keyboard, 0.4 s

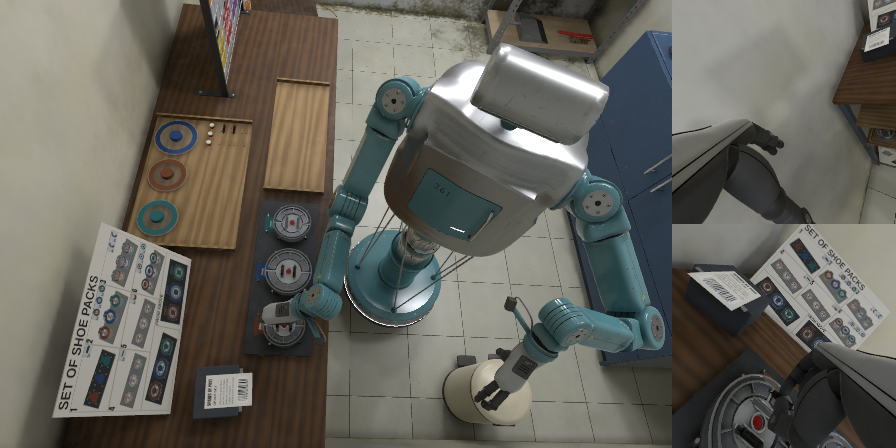R -58 1112 214, -5 100 0, -100 -5 2, 0, tips 17 36 106, 19 55 108, 6 45 63. L 429 906 66, 0 100 0, 52 0 86, 96, tips 15 12 123, 21 -106 124, 4 -106 125. Base. Camera 1176, 8 90 42, 100 -9 0

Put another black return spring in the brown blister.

R> f17
